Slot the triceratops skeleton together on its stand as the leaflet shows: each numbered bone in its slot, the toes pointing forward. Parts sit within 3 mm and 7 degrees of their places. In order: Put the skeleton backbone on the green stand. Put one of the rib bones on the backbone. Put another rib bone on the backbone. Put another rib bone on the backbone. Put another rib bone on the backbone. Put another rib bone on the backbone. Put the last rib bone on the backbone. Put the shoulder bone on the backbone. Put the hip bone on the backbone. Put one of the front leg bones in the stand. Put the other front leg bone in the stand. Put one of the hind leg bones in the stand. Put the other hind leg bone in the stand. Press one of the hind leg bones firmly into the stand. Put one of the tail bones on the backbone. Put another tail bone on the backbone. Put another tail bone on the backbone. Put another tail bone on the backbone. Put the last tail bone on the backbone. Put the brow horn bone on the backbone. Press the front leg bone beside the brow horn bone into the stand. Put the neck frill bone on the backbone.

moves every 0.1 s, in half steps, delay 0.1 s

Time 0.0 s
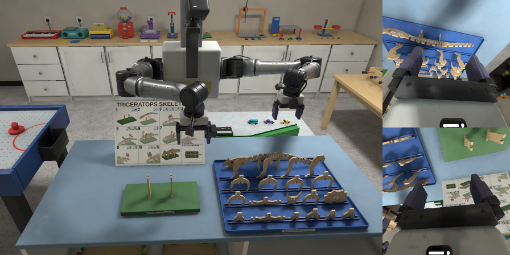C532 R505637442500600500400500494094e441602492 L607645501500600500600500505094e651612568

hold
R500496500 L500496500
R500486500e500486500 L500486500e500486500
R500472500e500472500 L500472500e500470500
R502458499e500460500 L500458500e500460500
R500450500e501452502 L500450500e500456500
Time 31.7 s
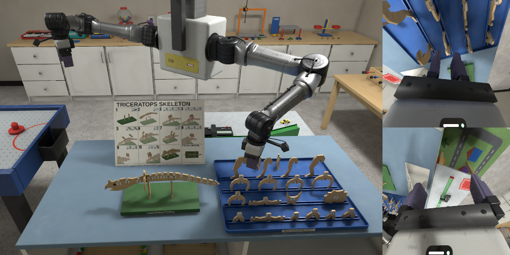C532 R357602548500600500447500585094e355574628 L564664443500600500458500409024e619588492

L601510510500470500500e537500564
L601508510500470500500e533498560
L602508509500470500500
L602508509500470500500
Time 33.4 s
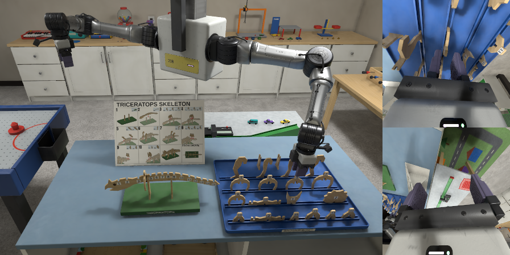C532 R357602548500600500447500585094e355575628 L610678447500600500504500400024e631587512

L500528500e494512490
L500528500e494510487
L500522500
L501516502
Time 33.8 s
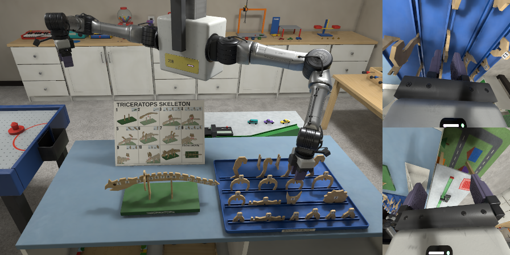C532 R357602548500600500447500585094e355575628 L609683447500600500504500400024e630589510

hold
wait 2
L500500500500500500476
hold
hold
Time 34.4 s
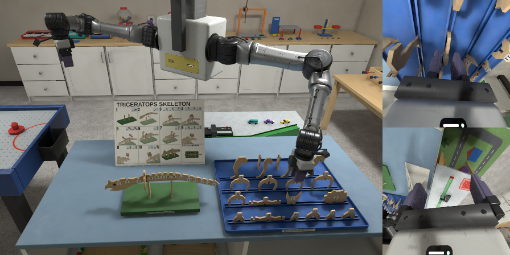C532 R357602548500600500447500585094e355575628 L610685447500600500504500400024e630589509

hold
hold
hold
hold
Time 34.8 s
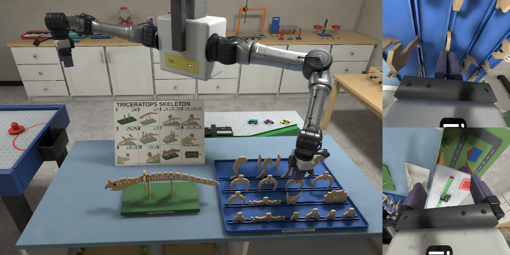C532 R357602548500600500447500585094e355575628 L610685447500600500504500400005e630589509

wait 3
L500482500
L500462500
L497440499
L487424499500502500500
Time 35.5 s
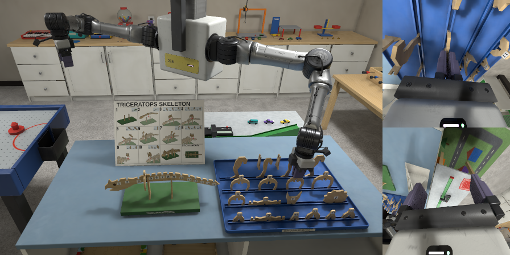C532 R357602548500600500447500585094e355575628 L610681447500600500504500400005e631588511

L472414496500508500500
L457412496500514500500e507498519
L437422494500520500500e501502502
L418438492500526500500e493504481
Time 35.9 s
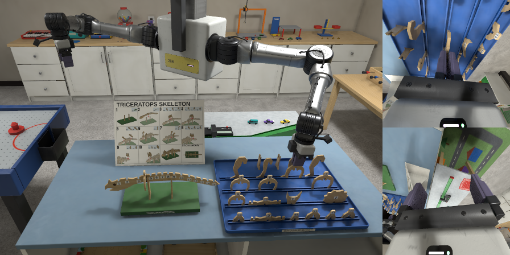C532 R357602548500600500447500585094e355575628 L605664446500600500499500400005e633587517

L402460490502530499500
L397476489503530501500
L395488490501532502500
L395494490501532502500
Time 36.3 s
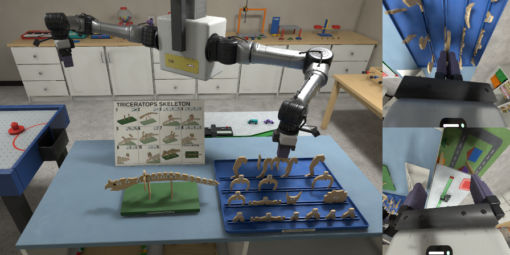C532 R357602548500600500447500585094e355575628 L586654445501600500480500402005e630587510

L393496491500532500500
L395496490500532500500
L395498490500532500500
L395498490500532500500
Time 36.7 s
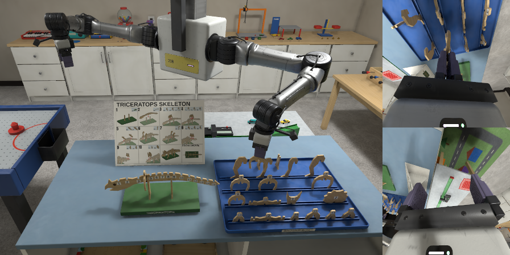C532 R357602548500600500447500585094e355575628 L564653443501600500457500410005e622588496

L394496488498532501500
L395496490501532502500
L395496490501532502500
L395496490500534500500e427498435
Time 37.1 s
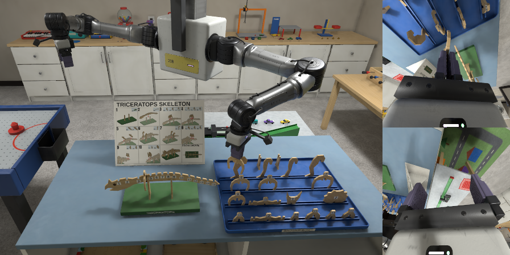C532 R357602548500600500447500585094e355575628 L542653441500600500438500422005e610589482

L395496490500534500500e421492438
L394496488498532501500e417496443
L395498490500532500500
L395496490500532500500
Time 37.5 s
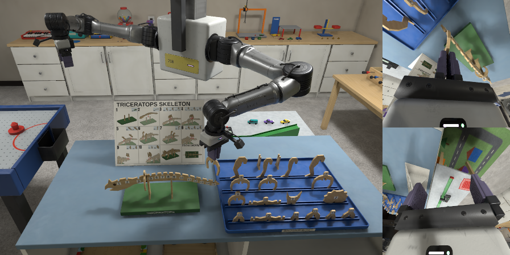C532 R357602548500600500447500585094e355575628 L520652439500600500421500439005e594589469

L395496490500532500500
L395496490498532501500
L395498490498532501500
L395496490500532500500e401500474
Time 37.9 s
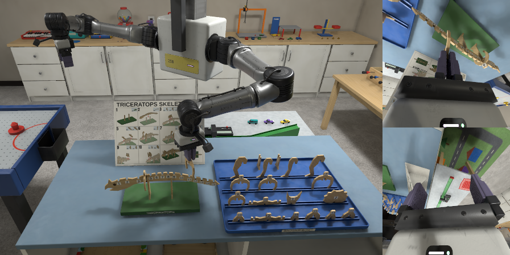C532 R357602548500600500447500585094e355575628 L498651437501600500409501459005e575590460

Re500498500 L395496490500532500500e399496478
L395498490499532503500e401496484
L405506491498528501500e408510492
L419512491500524500500e418512497
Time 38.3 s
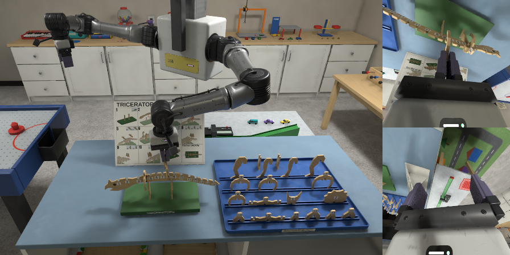C532 R356602548500600500447500585094e355575628 L476651435500600500402500481005e554590456

L447530495500516500500
L476546499500508500500
L496538500
L500528500
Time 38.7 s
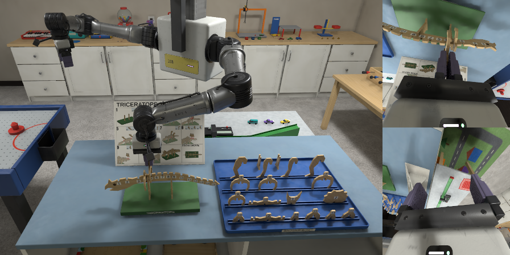C532 R357602548500600500447500585094e355575628 L464656434501600500400501493005e541593455

L499512498
hold
hold
hold
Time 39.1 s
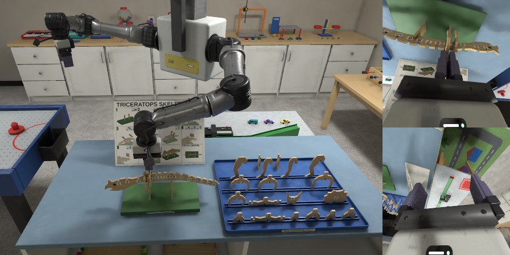C532 R357602548500600500447500585094e355575628 L464660434500600500400500493005e541595456

hold
L500502500
L500508500498502501500
L500512500
L501512502
L500510500
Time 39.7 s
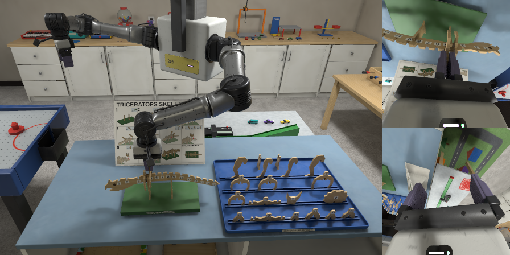C532 R357602548500600500447500585094e355575628 L464661434500600499400500494005e541596456

L500510500
L500512500
L500512500
L500512500
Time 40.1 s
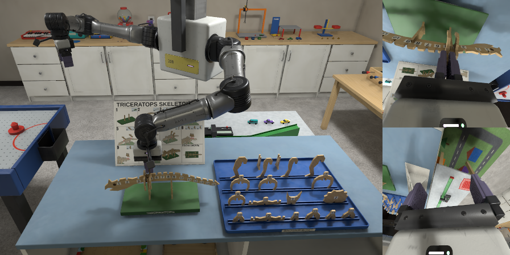C532 R357602548500600500447500585094e355575628 L464664434500600499400500494005e541597456

L500512500
L500512500
L500512500
L500510500
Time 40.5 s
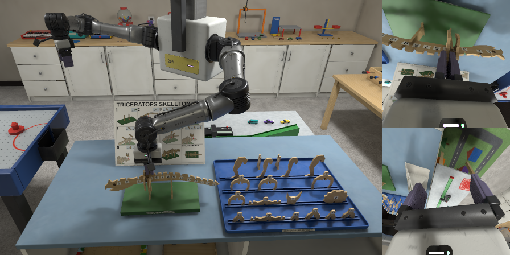C532 R357602548500600500447500585094e355575628 L464666434500600499400500494005e540598456

hold
L500502500
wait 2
L500502500500500500510
L500502500500500500508
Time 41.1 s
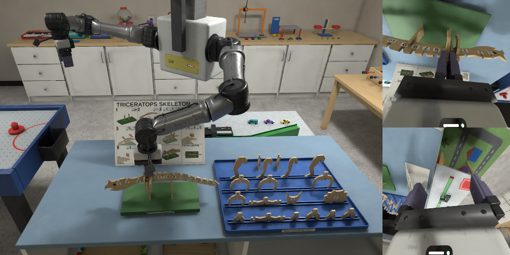C532 R357602548500600500447500585094e355575628 L464667434500600499400500494005e540599456

hold
hold
hold
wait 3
L502482499
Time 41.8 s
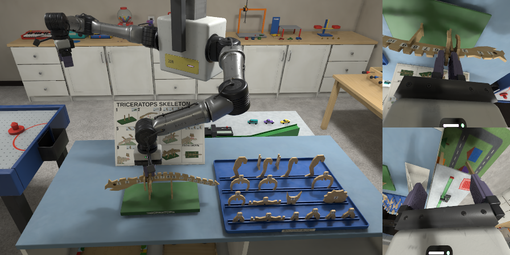C532 R357602548500600500447500585094e355575628 L464668434500600499400500494013e540599456

L504464500500498500500
L516446499500492500500e521468496
L534444505500482500511e540464496
L564464507500468500500e568476500
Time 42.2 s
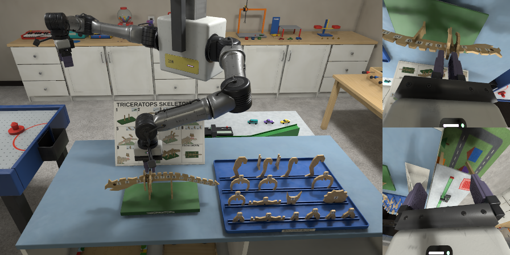C532 R357602548500600500447500585094e355575628 L466661434500600499400500492013e542596456

L590494512502456499500e588490504
L605508513502448499500
L605514513502448499500
L603514514500448500500
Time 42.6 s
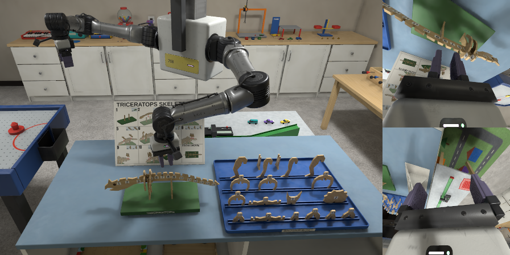C532 R357602548500600500447500585094e355575628 L482657436500600499407500464024e559592456

L603514514500448500500
L605514513500448500500
L605514513502448499500
L603514514502448499500
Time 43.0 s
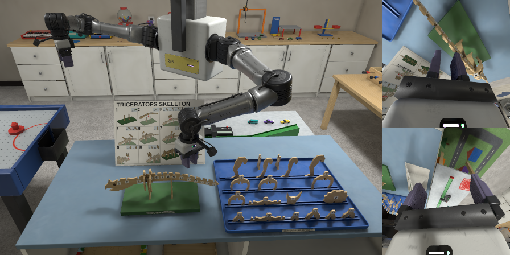C532 R357602548500600500447500585094e355575628 L504660438500600499427499432024e579593462

L603512514500448500500
L605514513500448500500
L605514513500448500500
L602514512500448500500
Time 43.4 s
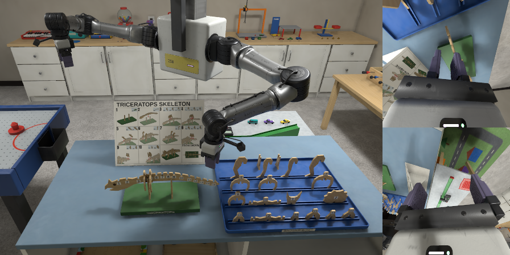C532 R357602548500600500447500585094e355575628 L525663441500600500457500410024e597593471

L600514513500448500500
L592518511500454500500
L579526510502462499500
L551538506502474499500
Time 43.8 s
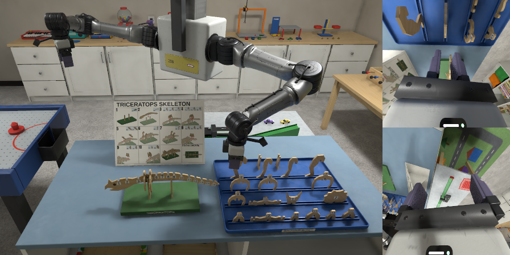C532 R357602548500600500447500585094e355575628 L546666443500600500492499400024e611591483

L524544504500486500500
L506538501
L502526499
hold
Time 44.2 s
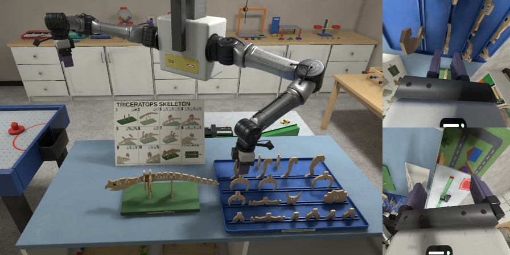C532 R357602548500600500447500585094e355575628 L553674444500600500505500400024e614592485

L500504500
hold
hold
L500510500
L500520500
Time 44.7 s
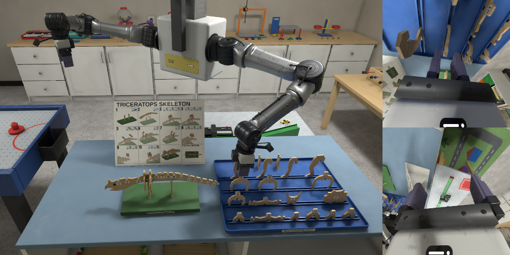C532 R357602548500600500447500585094e355575628 L553676444500600500505500400024e613592485

L498528501
L500528500
L500522500
L500514500
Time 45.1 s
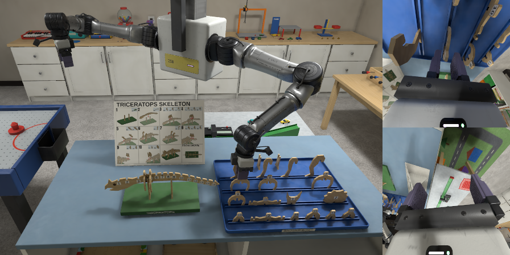C532 R357602548500600500447500585094e355575628 L553681444500600500505500400024e612594484

L500506500
hold
hold
L500500500500500500476
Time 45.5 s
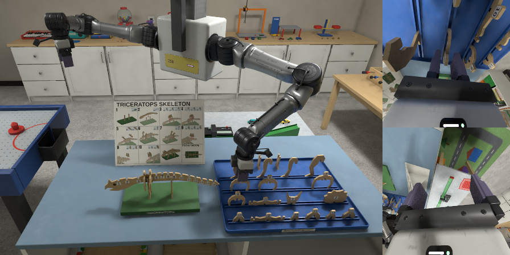C532 R357602548500600500447500585094e355575628 L553683444500600500505500400024e611594483

hold
hold
hold
hold
hold
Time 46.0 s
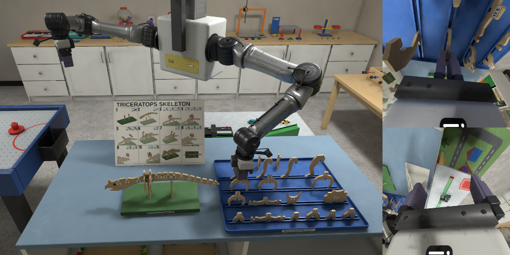C532 R357602548500600500447500585094e355575628 L553683444500600500505500400006e611594483

hold
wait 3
L500484500
L499466498
L492444498500504500500
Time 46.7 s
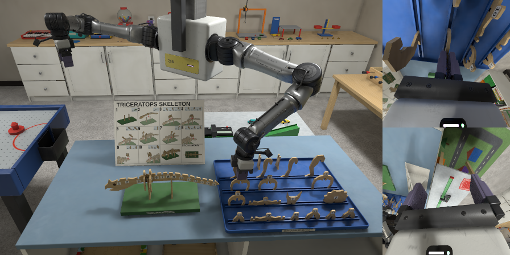C532 R357602548500600500447500585094e355575628 L553682444500600500505500400005e612594483

L483430499500510500500
L461426494502522499500e495486492
L438434491502534499500e475488471
L415448489500544500500
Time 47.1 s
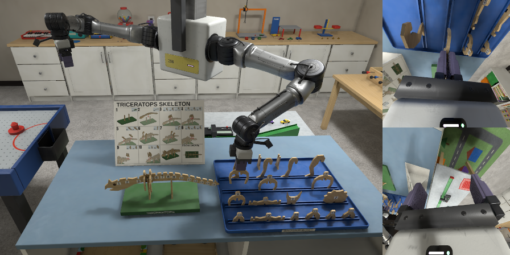C532 R357602548500600500447500585094e355575628 L549668444500600500497500400005e613591485

L407462487500548500500
L403472488500552500500
L403474488500552500500
L403474488500552500500
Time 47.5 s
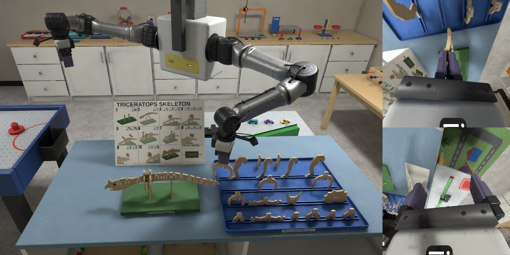C532 R357602548500600500447500585094e355575628 L531660442500600500464500407005e602591475

L403474488500552500500
L403474488500552500500
L403474488498552501500e419490461
L403474488498552501500e417488465
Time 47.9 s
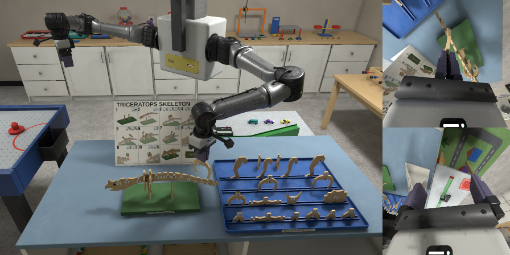C532 R357602548500600500447500585094e355575628 L510654439501600500432500427005e586591465

L402474486500552500500e414488469
L403476488500552500500
L404474489500552500500
L408482489500548500500
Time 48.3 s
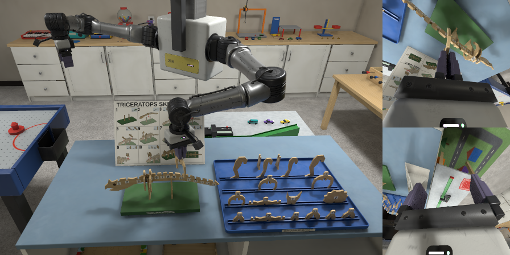C532 R357602548500600500447500585094e355575628 L490649436501600499410500457005e568589458

L418494490500544500500
L436520493498534501500
L455542495499524503500
L475554497501514502500
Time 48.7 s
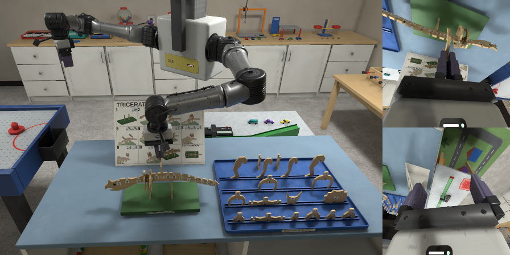C532 R357602548500600500447500585094e355574628 L473648434500600499401500487005e551589455

L489550497500506500500e481516500
L499538498e491510501
L502524499
hold
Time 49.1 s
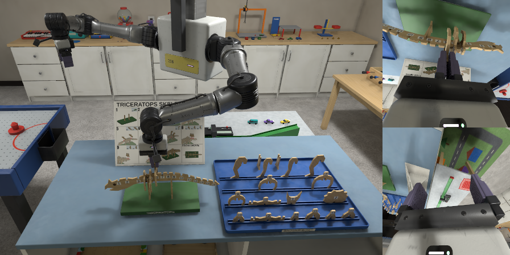C532 R357602548500600500447500585094e355575628 L470658434500600500400500494005e546594455

L501506502
hold
L500500500
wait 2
L500502500
L500506500
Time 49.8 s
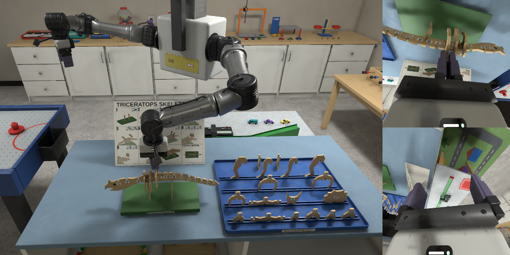C532 R357602548500600500447500585094e355574628 L470659434500600499400500493005e547594456

L500510500500502500500
L500512500
L500512500
L500512500
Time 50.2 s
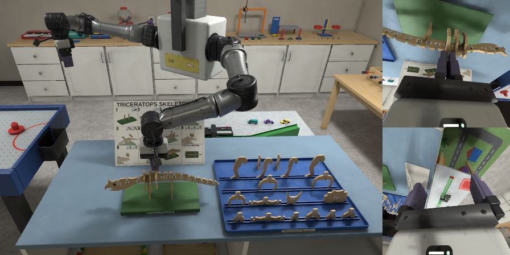C532 R357602548500600500447500585094e355574628 L470661434500600499400500494005e546595456

L500512500
L500512500
L500510500
L500510500
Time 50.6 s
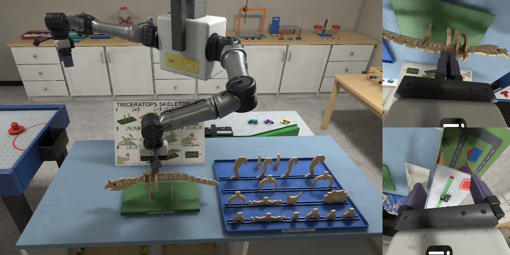C532 R357602548500600500447500585094e355574628 L470664434500600499400500494005e546597456

L500512500
L500512500
L500510500
L500506500
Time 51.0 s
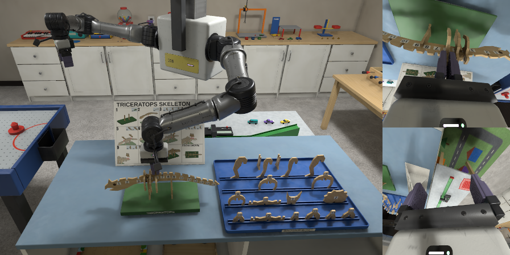C532 R357602548500600500447500585094e355574628 L470666434500600499400500494005e546598456

L500504500
hold
hold
L500502500500500500510
L500502500500500500508
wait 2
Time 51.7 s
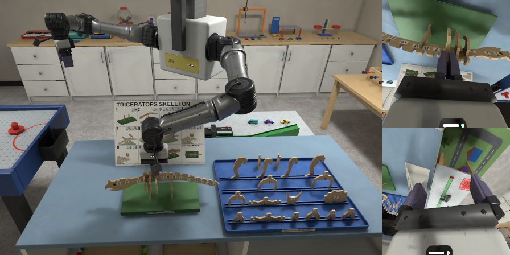C532 R357602548500600500447500585094e355574628 L470667434500600499400500494005e545598456

hold
hold
hold
hold
L500482500
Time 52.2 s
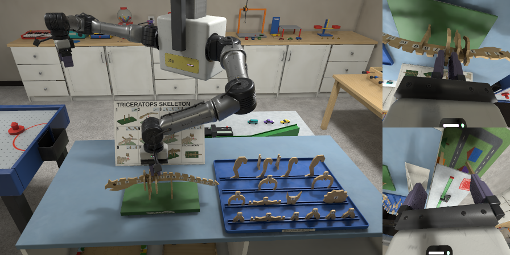C532 R357602548500600500447500585094e355574628 L470667434500600499400500494013e545598456

L503464501500498500500
L517444501500494500500
L537440503500490500511
L567460505500484500500e570472503
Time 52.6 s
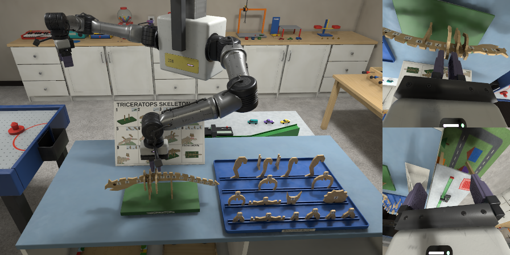C532 R356602548500600500447500585094e355574628 L471660434500600499400500493013e548595456

L591486507502476499500
L607504509502472499500
L608506511500472500500
L608508511500472500500
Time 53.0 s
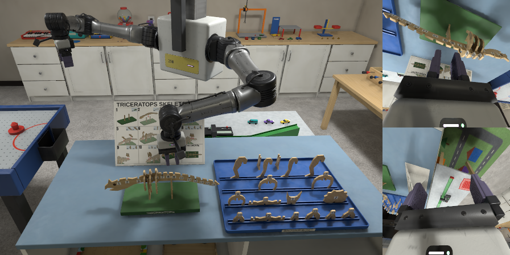C532 R357602548500600500447500585094e355575628 L488655436500600500403500477024e565592457

L605506510502472499500
L607506509502472499500
L604508508500472500500
L605508510500472500500e586490548
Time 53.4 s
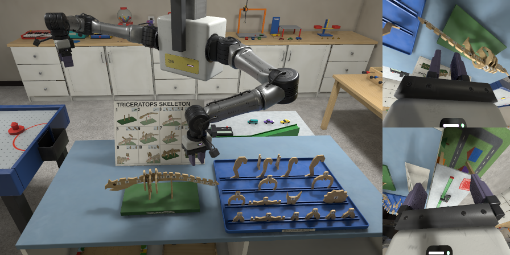C532 R357602548500600500447500585094e355575628 L510657437500600500409500458024e585592464

L605506510500472500500
L607506509500472500500
L607508509502472499500
L605508510502472499500
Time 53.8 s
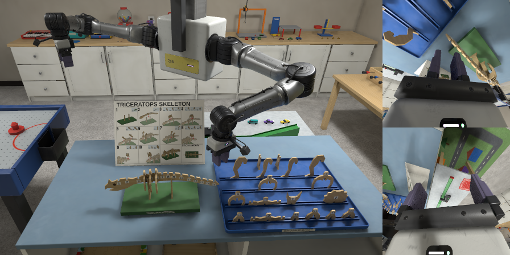C532 R357602548500600500447500585094e355575628 L532658439500600499419500441024e603590475

L605506510500472500500
L607506509500472500500
L607506509500472500500
L605506510500472500500
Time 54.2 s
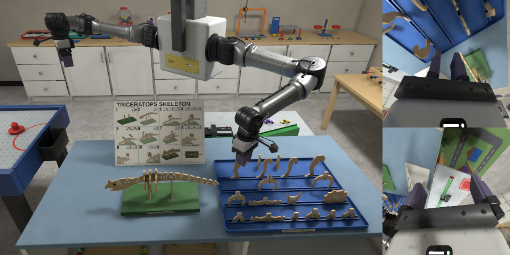C532 R357602548500600500447500585094e355575628 L554660441500600500433500426024e616589488

L605506510500472500500
L607508509502472499500
Re500498500 L606508507502472499500e534496559
L604506508500472500500
